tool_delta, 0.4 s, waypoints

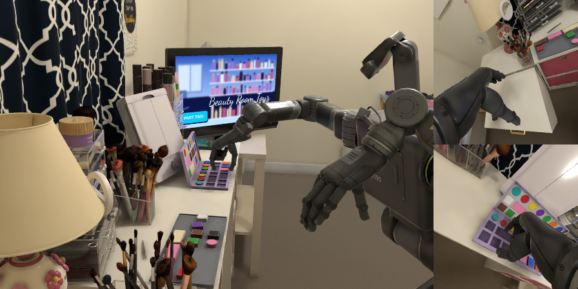R 34 503 1468, 0 100 0, -100 0 10, 28, tips 15 17 124, 15 77 126, 7 43 74, -10 40 66, -21 39 59. L 226 340 726, 0 100 0, 97 0 24, 96, tips 15 12 123, 21 -106 124, 4 -106 125, -13 -107 122, -28 -104 102. Camera 568, 1 28 96, 100 -3 0

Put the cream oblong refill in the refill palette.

R645529500500500500501t500500500i500500500m500500500r500500500l500500500 L500499501
